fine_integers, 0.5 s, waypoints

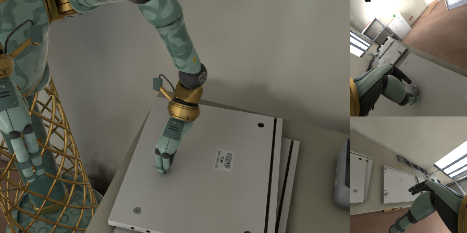R 400 18 280, 0 0 -100, 100 0 0, 81, tips 13 -10 103, 18 89 104, 3 90 105. L 366 262 60, 0 0 -100, -66 75 0, 16, tips 12 -19 105, 13 -60 105, 5 -36 62. Camera 832 38 754, -61 32 -73, 44 90 2
40044,1768,27976,22206,22221,-27,8060,1259,-1032,10331,1784,8896,10429,338,8961,10529,36633,26248,6009,-11063,29403,37,1637,1236,-1904,10467,1271,-6001,10532,510,-3602,6230

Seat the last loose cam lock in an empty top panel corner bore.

40050,1747,27970,22211,22223,-29,8060,1258,-1031,10331,1784,8896,10429,337,8961,10529,36714,26191,5152,-11061,29392,36,1609,1249,-1841,10466,1244,-5920,10526,504,-3627,6181
